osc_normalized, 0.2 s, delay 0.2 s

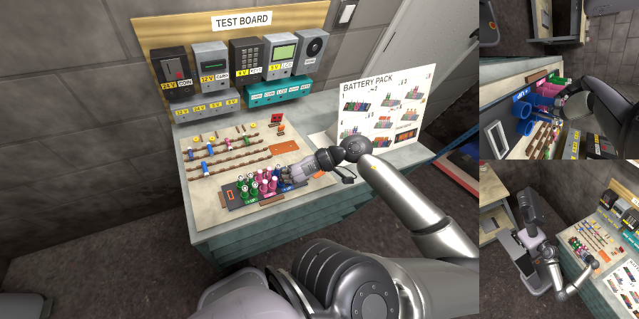R 324 -286 924, 56 16 -81, -19 98 7, 5, tips 13 28 105, 13 54 106, 6 37 57, -8 35 50. Base. Head -25 52. Camera 117 -34 1387, 56 -26 -79, -42 -91 0

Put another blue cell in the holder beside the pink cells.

[0.003, -0.002, 0.001, 0.000, 0.000, 0.000, 1.00, 0.000, 0.000, 0.000, 0.000, 0.000, 0.000, 0.000, 0.000, 0.000, 0.000, 0.000, 0.000, 0.000, 0.000, 0.000, 0.000, 0.000]
